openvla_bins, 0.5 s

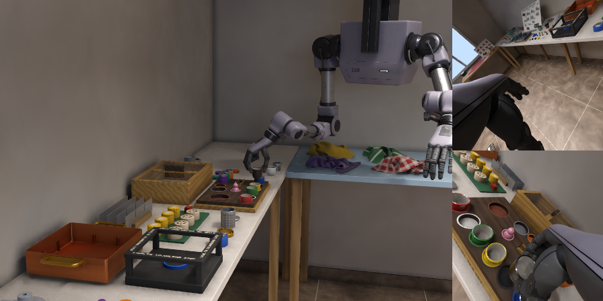R 127 79 2230, 0 98 20, -99 2 -12, 36, tips 15 19 124, 23 71 126, 5 69 125, -12 42 56, -28 39 51. L 623 60 1608, 0 98 20, 60 -16 78, 96, tips 15 12 123, 26 -105 124, 5 -106 125, -16 -106 122, -40 -102 103. Base. Camera 628, 0 -98 -20

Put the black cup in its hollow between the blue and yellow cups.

128 158 130 128 129 128 58 128 128 128 128 128 128 128 128 128 128 128 128 128 128 128 128 128 128 128 128 128 255 128 128 128 128 128 128 128 128 128 128 128 128 128 128 128 128 128 128
